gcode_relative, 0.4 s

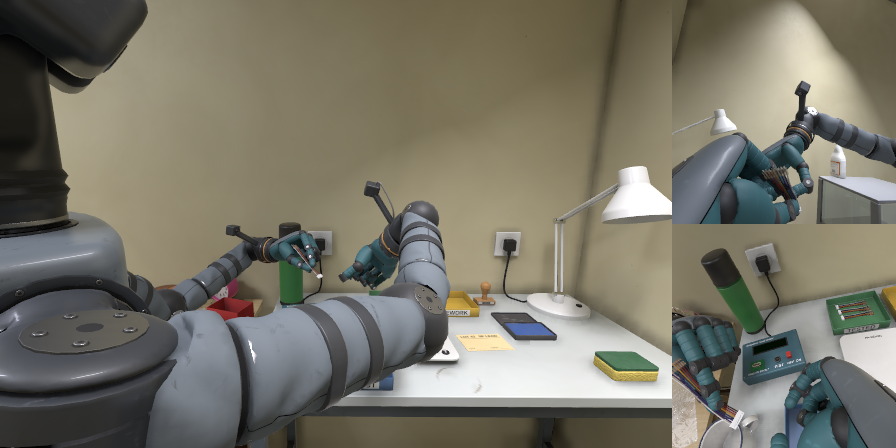R 523 73 216, -55 50 -66, 81 49 -31, 14, tips 17 26 107, 17 68 108, 6 43 74, -10 40 66, -21 39 60. L 491 137 244, -22 -90 -37, -60 42 -68, 0, tips 15 -40 124, 18 -52 126, 6 -46 62, -10 -42 56, -22 -42 51. Camera 54 -381 471, 69 70 -20, 71 -70 0

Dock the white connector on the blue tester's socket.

T1 G91 G1 X20.1 Y21.8 Z-70.2 A4.9 B-7.1 C-6.4 S14.5
T2 G91 G1 X6.8 Y14.5 Z-11.6 A3.1 B5.1 C10.7 S0.0
